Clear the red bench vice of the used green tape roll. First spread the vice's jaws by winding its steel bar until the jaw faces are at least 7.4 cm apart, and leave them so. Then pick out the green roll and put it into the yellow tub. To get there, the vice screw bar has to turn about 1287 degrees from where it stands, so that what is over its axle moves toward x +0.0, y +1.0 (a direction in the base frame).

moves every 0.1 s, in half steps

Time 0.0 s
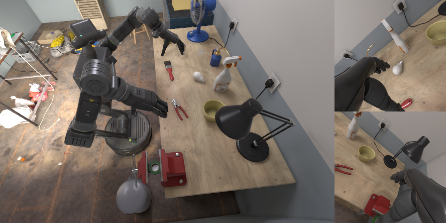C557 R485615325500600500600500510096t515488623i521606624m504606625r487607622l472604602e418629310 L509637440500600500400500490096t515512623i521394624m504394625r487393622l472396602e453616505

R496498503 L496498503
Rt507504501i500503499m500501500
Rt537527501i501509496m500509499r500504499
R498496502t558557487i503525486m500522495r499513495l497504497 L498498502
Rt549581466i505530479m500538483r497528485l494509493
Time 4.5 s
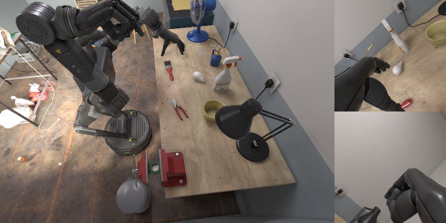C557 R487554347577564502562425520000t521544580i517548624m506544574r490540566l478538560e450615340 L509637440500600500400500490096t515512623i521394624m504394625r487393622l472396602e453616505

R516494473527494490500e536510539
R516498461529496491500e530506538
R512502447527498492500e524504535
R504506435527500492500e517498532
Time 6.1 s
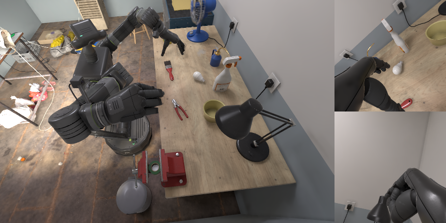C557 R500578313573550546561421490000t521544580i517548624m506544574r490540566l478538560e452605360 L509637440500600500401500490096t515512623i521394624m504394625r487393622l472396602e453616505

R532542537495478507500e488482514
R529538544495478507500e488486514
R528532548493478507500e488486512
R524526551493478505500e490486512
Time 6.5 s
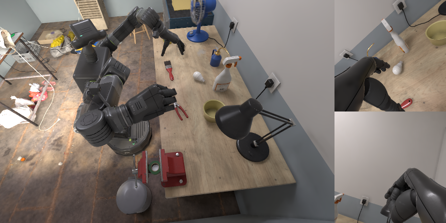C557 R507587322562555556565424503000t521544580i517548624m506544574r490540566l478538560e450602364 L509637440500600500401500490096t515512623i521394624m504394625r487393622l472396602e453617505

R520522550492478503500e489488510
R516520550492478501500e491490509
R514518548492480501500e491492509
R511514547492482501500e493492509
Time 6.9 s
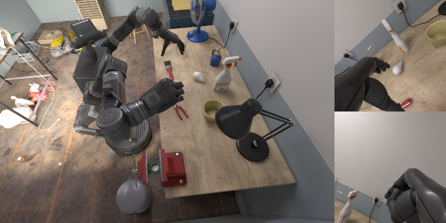C557 R510592332552559562564425517000t521544580i517548624m506544574r490540566l478538560e448599366 L509637440500600500401500490096t515512623i521394624m504394625r487393622l472396602e453616505

R509510541492484501500e493492507
R506508536494486501500e495494505
R503506532494488501500e495496505
R502506526496492501500e497498505
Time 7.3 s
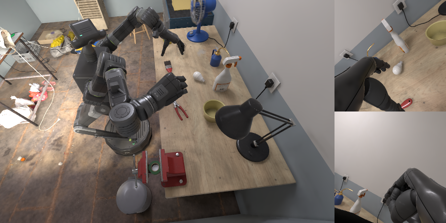C557 R512595340545562564563427527000t521544580i517548624m506544574r490540566l478538560e446598368 L509637440500600500401500490096t515512623i521394624m504394625r487393622l472396602e453616505

R501502520496494499500e496496503
R498500512498496498500
hold
R497498505
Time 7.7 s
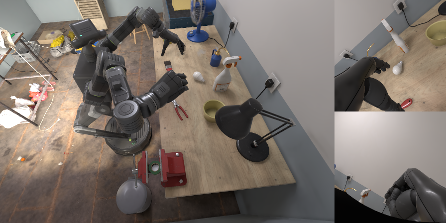C557 R512596342543563564561427530000t521544580i517548624m506544574r490540566l478538560e446597369 L509637440500600500400500490096t515512623i521394624m504394625r487393622l472396602e453616505

hold
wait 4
R494494503
R495494505
hold
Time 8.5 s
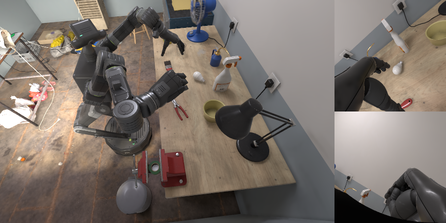C557 R512595342543563564561427530000t521544580i517548624m506544574r490540566l478538560e446597369 L509637440500600500401500490096t515512623i521394624m504394625r487393622l472396602e453616505

hold
hold
R491506497505508493500
R487518494510518486500
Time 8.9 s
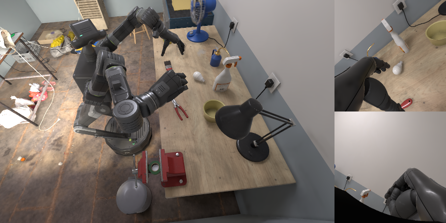C557 R512596342545562564561426528000t521544580i517548624m506544574r490540566l478538560e445597370 L509637440500600500401500490096t515512623i521394624m504394625r487393622l472396602e453616505

R482528491517528477500
R480534491520534473500
R480540489522538470500
R480542489522538470500e494494539
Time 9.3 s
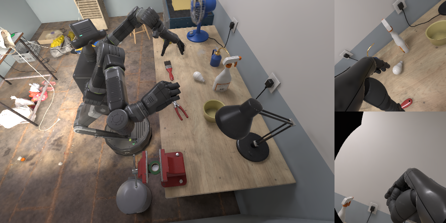C557 R510602340570542558549413504000t521544580i517548624m506544574r490540566l478538560e445595380 L509637440500600500401500490096t515512623i521394624m504394625r487393622l472396602e453616505

R482542487522540470500e486490528
R482540489522538470500e474482512
R480540489524538470500e470482501
R480538491522538470500e484490501
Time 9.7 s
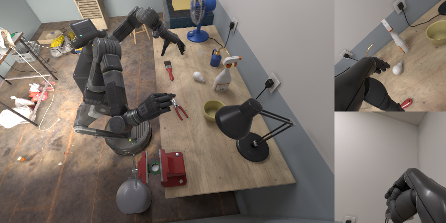C557 R507610336590516540527406478000t521544580i517548624m506544574r490540566l478538560e440592384 L509637440500600500401500490096t515512623i521394624m504394625r487393622l472396602e453616505

R480540491522538470500
R483538493522538470500
R482538491524538470500e511506490
R482536491524538470500e511508482
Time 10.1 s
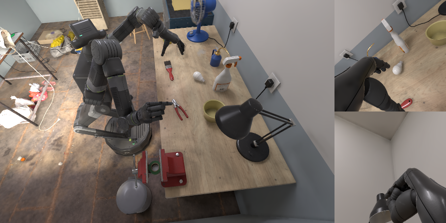C557 R504618333599491514497409459000t521544580i517548624m506544574r490540566l478538560e441592383 L509637440500600500401500490096t515512623i521394624m504394625r487393622l472396602e453616505

R480534489522538470500e520512485
R480534489522538470500e537524502
R476536488522538472500e545534515
R471540484521532477500e549540519
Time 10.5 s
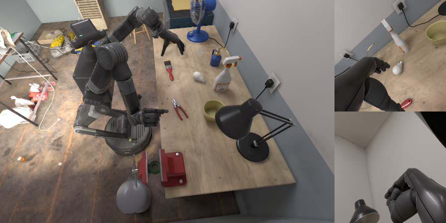C557 R500625329594471483467420450000t521544580i517548624m506544574r490540566l478538560e447597383 L509637440500600500400500490096t515512623i521394624m504394625r487393622l472396602e453616505

R457550470514520486500e556550511
R441560457509506494500e566566498
R427564447506500501500e571578485
R423558445506498501500e567584475
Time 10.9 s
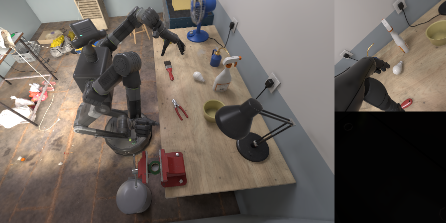C557 R489638320591468473458426447000t521544580i517548624m506544574r490540566l478538560e460609383 L509637440500600500401500490096t515512623i521394624m504394625r487393622l472396602e453616505

R421556446507498503500e566600471
R417554446507498503500e566616469
R417552448506500501500e556626459
R417552446506500501500e542630445
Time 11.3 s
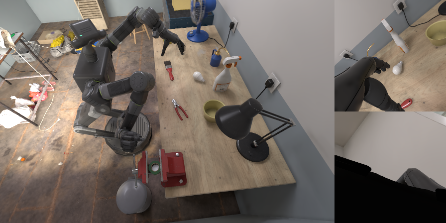C557 R472650308592472473461428443000t521544580i517548624m506544574r490540566l478538560e473633375 L509637440500600500401500490096t515512623i521394624m504394625r487393622l472396602e453616505

R417552446506498501500e526628431
R415552447506498501500e511630425
R417554446506500501500e495630428
R423554449509498503500e482634438
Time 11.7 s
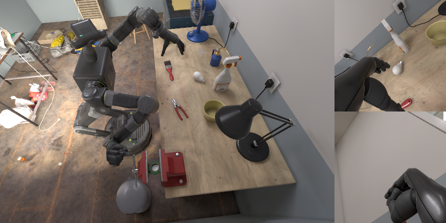C557 R455661297593474473463430440000t521544580i517548624m506544574r490540566l478538560e476660360 L509637439500600500400500490096t515512623i521394624m504394625r487393622l472396602e453616505

R440556455511486508500e470638448
R466554463512472514500e459634458
R485554468515462520500e448630466
R498554474517460520500e444620476
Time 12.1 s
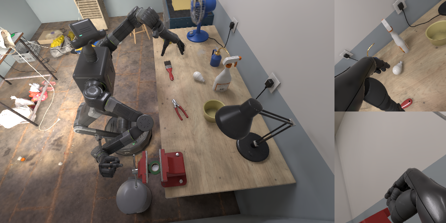C557 R447672289597483485477432430000t521544580i517548624m506544574r490540566l478538560e467688350 L509637440500600500401500490096t515512623i521394624m504394625r487393622l472396602e453616505

R512548486512472514500e458590501
R520538497505486507500e477560522
R515520504e491532522
R505506503
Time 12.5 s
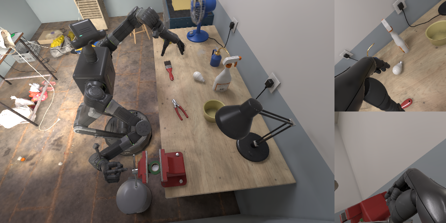C557 R450682287600492502496436423000t521544580i517548624m506544574r490540566l478538560e461702352 L509637440500600500401500490096t515512623i521394624m504394625r487393622l472396602e453616505

hold
hold
hold
hold
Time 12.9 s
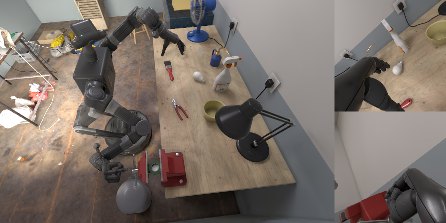C557 R450683287600492501496436423000t521544580i517548624m506544574r490540566l478538560e461702353 L509637440500600500400500490096t515512623i521394624m504394625r487393622l472396602e453616505

hold
R498496500
hold
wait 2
R518496513e504508528
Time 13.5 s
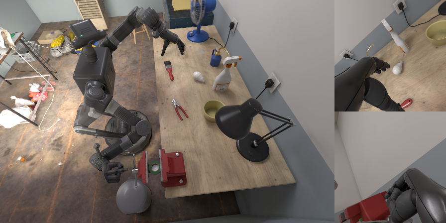C557 R450683287600492501496436423000t521544580i517548624m506544574r490540566l478538560e461702352 L509637440500600500401500490096t515512623i521394624m504394625r487393622l472396602e453616505

R537494527e509518555
R542500538e509526571
R533510543500500500500e503526570
R516526548e500522565
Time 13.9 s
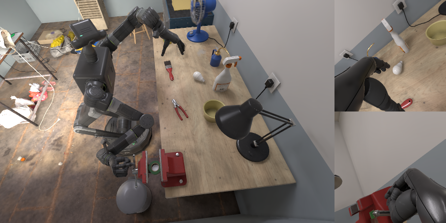C557 R459684295600493501496436423000t521544580i517548624m506544574r490540566l478538560e463707366 L509637440500600500401500490096t515512623i521394624m504394625r487393622l472396602e453617505

R500540549e485534561
R494568537e471548557
R495594519e466548542
R499604482e468538501
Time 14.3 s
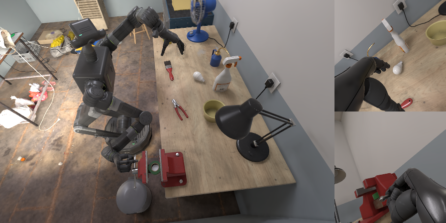C557 R458698301600492501496435424000t521544580i517555627m506544574r490540566l478538560e458714377 L509637440500600500401500490096t515512623i521394624m504394625r487393622l472396602e453616505

R503600443i500491497e466534465
R506564408i500493498e467522434
R505526392i500496499e462520427
R506476394i500499500e467514430
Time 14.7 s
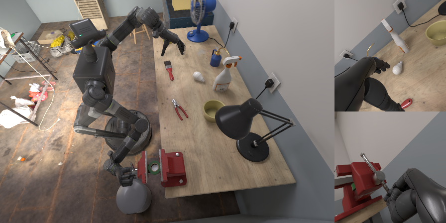C557 R459709284600492502496436423000t521543580i519540621m506544574r490540566l478538560e451720367 L509637440500600500400500490096t515512623i521394624m504394625r487393622l472396602e453616505

R506436412
R504402449i499505502
R500386486i498507503
R495390533i498508503e532470509
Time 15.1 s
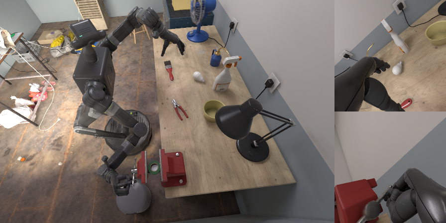C557 R460692275600493501497436423000t521543581i518542622m506544574r490540566l478538560e450719358 L509637439500600500400500490096t515512623i521394624m504394625r487393622l472396602e453616505

R491408570i498507503e536476535
R489446599i498507502e530490562 L497498507
R487488609i498507502e518504578
R487538597i499503501e505514580 L496498503
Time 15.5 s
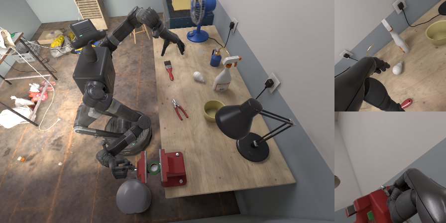C557 R457685294600493501496436423000t521544580i516558627m506544574r490540566l478538560e456716369 L509637440500600500401500490096t515512623i521394624m504394625r487393622l472396602e453616506

R489572573i500495499e493520572
R493598533i501491498e481526544
R499612492i502487497e473528508
R504602447i502487497e469528468
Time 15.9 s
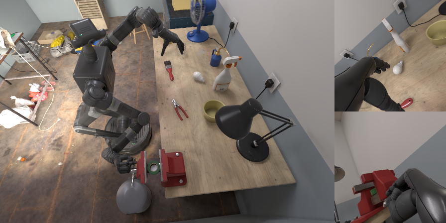C557 R457703299600492501496435424000t521544580i517554626m506544574r490540566l478538560e453720379 L509637441500600500401500490096t515512623i521394624m504394625r487393622l472396602e453616505

R506576412i501490497e468522436
R508532394e473510417 L499498496
R505488392i499500500e480496412
R506442410e494482424
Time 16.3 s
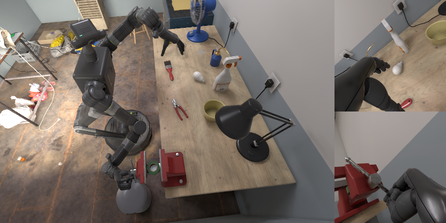C557 R458707280600492502496436423000t521543580i519538621m506544574r490540566l478538560e448723364 L509637440500600500400500490096t515512623i521394624m504394625r487393622l472396602e453616505

R504410437i498509504e507472442
R499390482i497511504e520470473
R496388523e529474502 L499498504
R492410568i498509503e532484533
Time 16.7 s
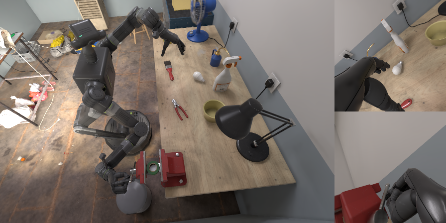C557 R458690276600493501496436423000t521543580i518544623m506544574r490540566l478538560e451718358 L509637439500600500400500490096t515512623i521394624m504394625r487393622l472396602e453616505

R489442595i498508502e527494556
R487488607e518504576
R486530601e507512584
R490572577i500498499e493518574
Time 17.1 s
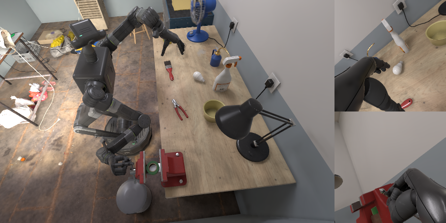C557 R455687298600492501496436423000t521544580i516555626m506544574r490540566l478538560e455718372 L509637440500600500401500490096t515512623i521394624m504394625r487393622l472396602e453616505

R492600542e482524551
R497610496i500496499e472528513
R501606453i500495499e468528475
R505578414i500497499e468522438
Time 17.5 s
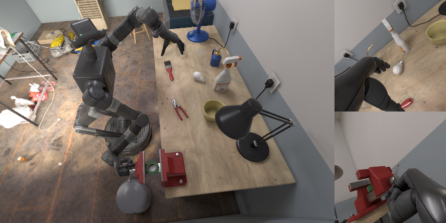C557 R456706296600492502496435424000t521544580i517547624m506544574r490540566l478538560e451722377 L509637440500600500401500490096t515512623i521394624m504394625r487393622l472396602e453616505

R506544394i500499500e471512418
R507496390i499501500e480498412 L498498498
R507452404i499506502e490484421
R504414435i498508503e505476441
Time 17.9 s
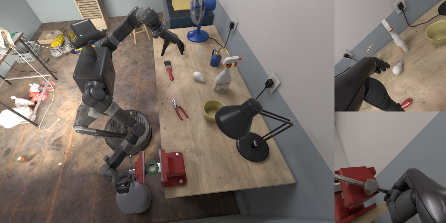C557 R457703276600492502497436423000t521542581i518541622m506544574r490540566l478538560e447723361 L509637439500600500400500490096t515512623i521394624m504394625r487393622l472396602e453616505

R500394472i498510503e517472465 L498498502
R495394519e526476498
R491408560i498508503e529482528
R488442593i498508503e527494556
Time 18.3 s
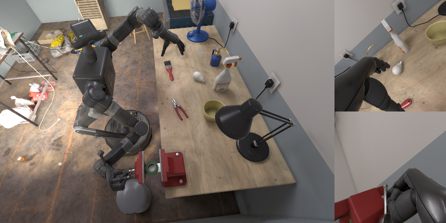C557 R456684281600493501496436423000t521544580i517550625m506544574r490540566l478538560e451718359 L509637439500600500400500490096t515512623i521394624m504394625r487393622l472396602e453616505

R487478607e520504574
R486528601i499501500e509514582
R489566583i500496499e496518578
R493596546i500494498e484522555
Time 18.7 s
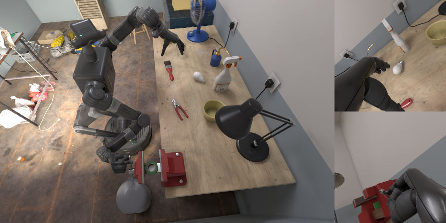C557 R454691300600492501496436423000t521544580i516558627m506544574r490540566l478538560e454720375 L509637440500600500401500490096t515512623i521394624m504394625r487393622l472396602e453616505

R496612503i501491498e473526522
R499606456i501490497e468528479
R501588419i501490497e467524444
R506546396e471512421
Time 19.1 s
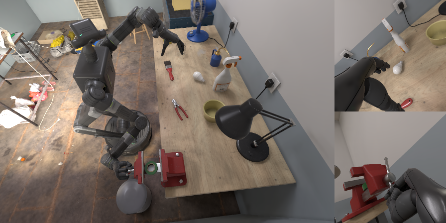C557 R454708291600492502496436424000t521544580i518542622m506544574r490540566l478538560e448724374 L509637440500600500400500490096t515512623i521394624m504394625r487393622l472396602e453617505

R507508388i499500500e476500413
R506474408i499505502e486490425
R504460435i498509504 L499498504
R503468467
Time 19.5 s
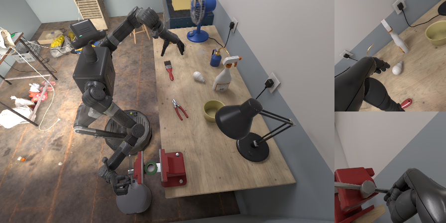C557 R455704275600492502496436423000t521544580i518543623m506544574r490540566l478538560e445723359 L509637439500600500400500490096t515512623i521394624m504394625r487393622l472396602e453616505

Ri498508503 L499498506
Ri499505501
R498498500
R494498499
R477500497i499502501
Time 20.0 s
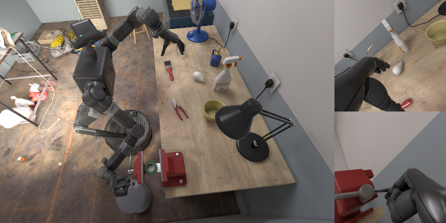C557 R456703274600492501496436423000t521544580i517547624m506544574r490540566l478538560e445723358 L509637440500600500401500490096t515512623i521394624m504394625r487393622l472396602e453616505

R459500498i500502501
R446490506i500501500
R444476515
R453468522
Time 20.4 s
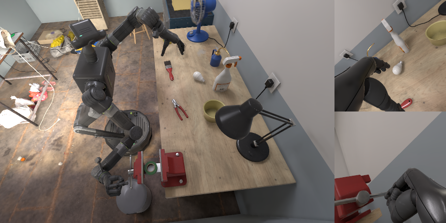C557 R446701275600493501496436423000t521544580i518546624m506544574r490540566l478538560e441725356 L509637440500600500401500490096t515512623i521394624m504394625r487393622l472396602e453616505

R467470521
R482482515i500502501
R493490507
hold
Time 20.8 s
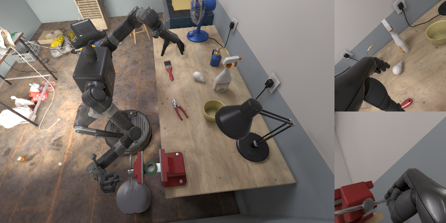C557 R442698278600493501496436423000t521544580i518547624m506544574r490540566l478538560e440726356 L509637440500600500401500490096t515512623i521394624m504394625r487393622l472396602e453616505

hold
hold
Rt499500508i498509502
Rt498493528i497528505
Rt496470542i497546502
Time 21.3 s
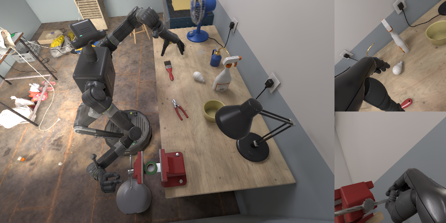C557 R442697278600493501496436423000t520542600i515564628m506544574r490540566l478538560e440726356 L509637440500600500400500490096t515512623i521394624m504394625r487393622l472396602e453616505

Rt495447532i499546498l501501499
Rt496453514i500533495
hold
Rt499490499
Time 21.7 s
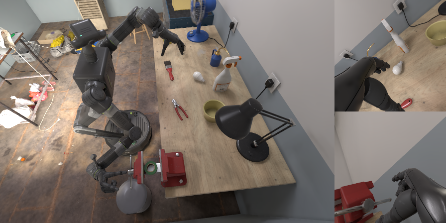C557 R442698278600492501496436423069t515490624i515605624m506544574r490540566l478539559e440726356 L509637440500600500400500490096t515512623i521394624m504394625r487393622l472396602e453616505

Rt500496499
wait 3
R497494505t500503501i500497501
R493480519502504502500t500511502i500489502
R489460536505510505500t500516502i500484502
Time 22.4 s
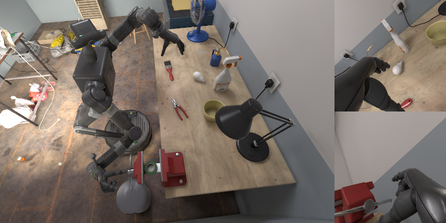C557 R441696279600493500496437423066t515491624i515601625m506544574r490540566l478539559e440726357 L509637439500600500401500490096t515512623i521394624m504394625r487393622l472396602e453616505

R487436557509514509500t500514501i500486501
R487420569512518510500t500510500i500489500
R498408567514520512500t500508499i500490499
R513400555514520512500t500510500i500490500e535476519
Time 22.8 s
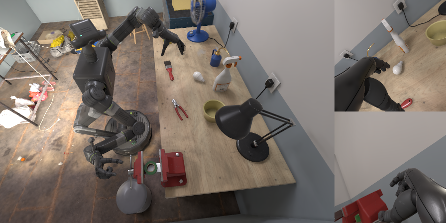C557 R440681291599501487491443418041t515508625i515584625m506544574r490540566l478539559e446725365 L509637440500600500401500490096t515512623i521394624m504394625r487393622l472396602e453616505

R533402527507514509500t500510500i500488500e536468494
R551408500501506508500t500510500i500488500e531466479
R567416477499502506500t500509500i500494500
R574426468499500506500t500509500i500495500
